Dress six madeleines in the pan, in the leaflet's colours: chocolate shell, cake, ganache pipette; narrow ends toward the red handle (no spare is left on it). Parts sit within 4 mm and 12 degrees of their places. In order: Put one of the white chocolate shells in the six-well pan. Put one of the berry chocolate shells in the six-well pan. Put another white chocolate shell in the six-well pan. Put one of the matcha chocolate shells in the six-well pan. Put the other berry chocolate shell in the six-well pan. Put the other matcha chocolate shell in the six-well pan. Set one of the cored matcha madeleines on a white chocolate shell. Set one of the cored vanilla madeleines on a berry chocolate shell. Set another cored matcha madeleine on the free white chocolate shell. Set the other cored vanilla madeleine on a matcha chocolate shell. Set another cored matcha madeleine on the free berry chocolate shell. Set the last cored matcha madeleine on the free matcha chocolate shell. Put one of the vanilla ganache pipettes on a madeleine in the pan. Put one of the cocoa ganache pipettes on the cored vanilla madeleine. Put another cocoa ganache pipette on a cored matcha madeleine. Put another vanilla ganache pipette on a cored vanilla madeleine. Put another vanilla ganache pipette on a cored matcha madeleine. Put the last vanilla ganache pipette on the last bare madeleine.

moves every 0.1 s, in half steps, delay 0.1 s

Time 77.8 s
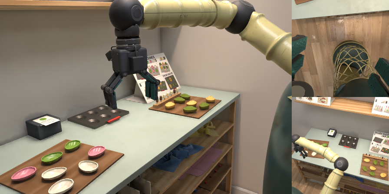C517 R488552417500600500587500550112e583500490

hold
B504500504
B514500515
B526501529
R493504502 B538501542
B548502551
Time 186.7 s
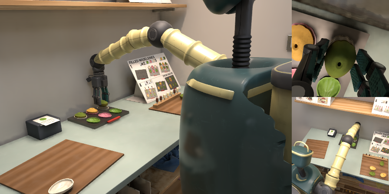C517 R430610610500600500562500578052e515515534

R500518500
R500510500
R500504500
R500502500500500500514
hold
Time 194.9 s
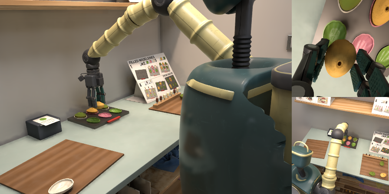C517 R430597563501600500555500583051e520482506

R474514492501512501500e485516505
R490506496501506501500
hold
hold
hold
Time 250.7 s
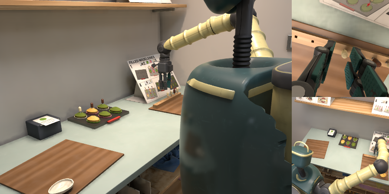C517 R527598636499600500558500581030e613502561

R511506503
hold
hold
hold
R499510499
R499524499
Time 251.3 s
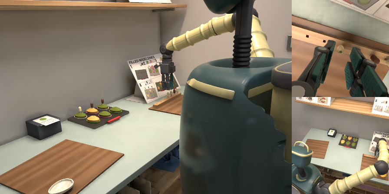C517 R530600637500600500558500582030e615503562

R500538500
R500542500e497520511
R499536499e499518510
R499526499e499512507
R499516499
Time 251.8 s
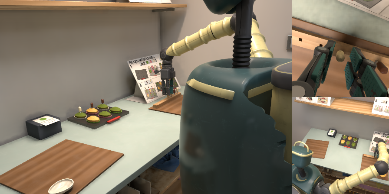C517 R530609637500600500558500582030e614506564

R499508499
hold
hold
R499498499500500500478
hold
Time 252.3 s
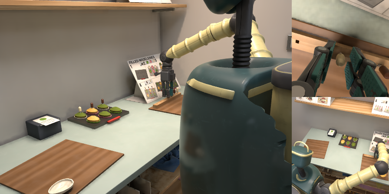C517 R530611637500600500558500582030e614507564

R500500500
hold
hold
hold
R500486497
R499468499
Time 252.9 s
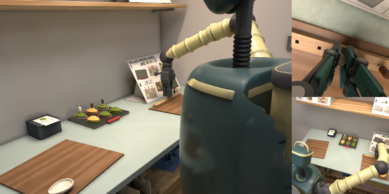C517 R530611637500600500558500582010e614507565

R496442496
R490426490e505472483
R468428478501502499500e491470483
R442442462
R416462446
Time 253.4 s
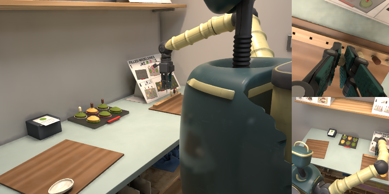C517 R527597635500600500558500581010e614501561

R403478433500500500500e443474487
R399490429e436480489
R398498431e430484489
R395500431499502501500e426486488
R396500429e425488487
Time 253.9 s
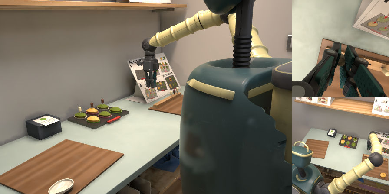C517 R502591618500600501559499581010e597494557

R398498431e423490485
R398500431500502500500e422492484
R396500432e420494482
R398500431e420496480
R399500429e420500477
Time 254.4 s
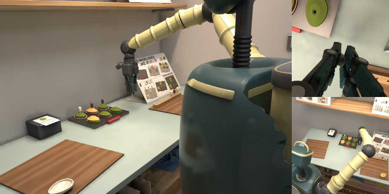C517 R473591599501600500560499580010e575491552

R399500432500502503500e420502474
R398500431e417506471
R398500431e416510470
R398500431e417512468
R402500435500502500500e418514467
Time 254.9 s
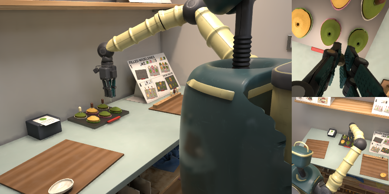C517 R445591579500600500561500579010e552492544

R415502442e428516471
R435504455
R457504470
R474504481
R487502490
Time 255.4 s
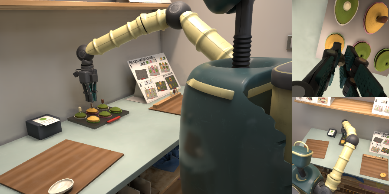C517 R425592566501600500561499579010e534496537

hold
hold
R501498501
hold
hold
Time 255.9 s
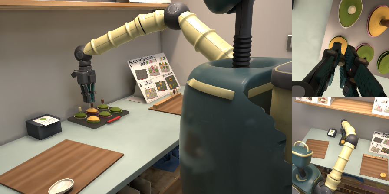C517 R423592564500600500561500579010e533496536

R508512491
R515526484
R515534484
R511536486
R507534490
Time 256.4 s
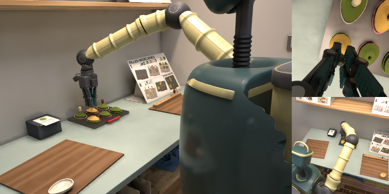C517 R426598562500600500562500579010e534496536

R503526497e500512508
R500520500
R501520501
R500520500
R500520497
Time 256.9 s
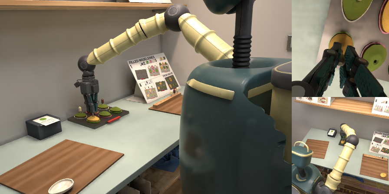C517 R426605561500600500562500579010e533498538

R501518499
R500512500
R500506500
R499502499500500500520
hold
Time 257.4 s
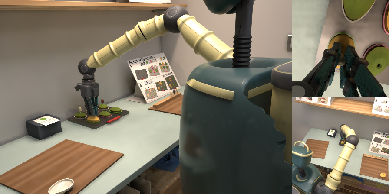C517 R426608561500600500561500579010e532500538

R500500500
hold
hold
hold
R499486499
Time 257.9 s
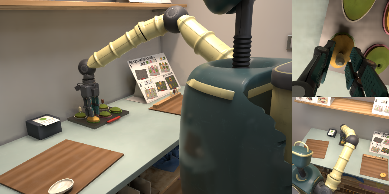C517 R426609561500600500562500579030e532500538

R500472500
R504454501
R513446507
R535452527e543478513
R559466545e562482525
